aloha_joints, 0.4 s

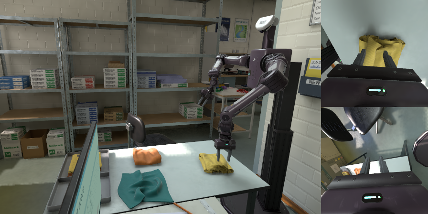R joints 96 52 -119 124 -55 -36 62, 457 -178 277, 47 2 -88, -88 -3 -47, 26. L joints 59 67 -106 94 -45 -14 30, 354 375 76, 0 0 -100, 99 14 0, 52. Torso joints 882. Base. Camera 608 1511 662, 11 -96 -24, -99 -12 2
[1.028, 1.176, -1.857, 1.632, -0.782, -0.247, 0.530, 0.47, 1.679, 0.903, -2.079, 2.173, -0.954, -0.627, 1.090, 0.23, 0.882, 0.000, 0.000, 0.000]

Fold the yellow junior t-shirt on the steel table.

[1.026, 1.176, -1.863, 1.624, -0.775, -0.240, 0.491, 0.47, 1.679, 0.903, -2.079, 2.173, -0.954, -0.628, 1.091, 0.23, 0.882, 0.000, 0.000, 0.000]
